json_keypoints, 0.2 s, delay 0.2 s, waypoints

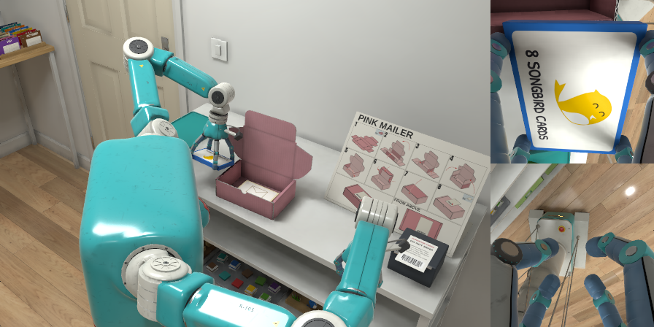R 463 -224 164, 0 14 -99, -69 -71 -10, 36, tips 0 -24 123, 25 0 123, 0 25 123, -25 0 123. L 214 405 111, -19 -12 -97, 3 -99 12, 126, tips 0 71 123, 69 0 124, 0 -69 124, -70 0 124. Base. Camera 90 -889 968, 15 81 -56, 98 -17 1
{"right": {"points": [462.7, -240.7, 283.2, 482.5, -203.7, 167.4, 443.6, -243.6, 161.5], "thumb": [0.0, -24.5, 123.0], "index": [24.6, 0.0, 123.4], "middle": [0.0, 25.0, 123.1], "ring": [-25.2, 0.0, 123.1]}, "left": {"points": [237.0, 420.1, 227.5, 215.9, 332.9, 119.4, 212.2, 477.8, 101.8], "thumb": [0.0, 71.3, 123.0], "index": [68.9, 0.0, 124.0], "middle": [0.0, -69.1, 123.9], "ring": [-70.3, 0.0, 123.7]}, "base": [0.0, 0.0, 0.000]}

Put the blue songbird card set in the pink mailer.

{"right": {"points": [462.2, -241.1, 283.6, 481.9, -204.7, 167.6, 442.9, -244.5, 162.0], "thumb": [0.0, -24.7, 122.6], "index": [25.5, 0.0, 123.5], "middle": [0.0, 26.4, 122.8], "ring": [-24.6, 0.0, 122.6]}, "left": {"points": [299.2, 331.5, 228.0, 295.0, 266.3, 107.4, 292.6, 399.3, 108.9], "thumb": [-1.0, 61.3, 126.0], "index": [52.8, 3.0, 127.9], "middle": [-2.0, -52.1, 127.9], "ring": [-50.3, 2.0, 128.5]}, "base": [-0.4, 0.0, 0.000]}
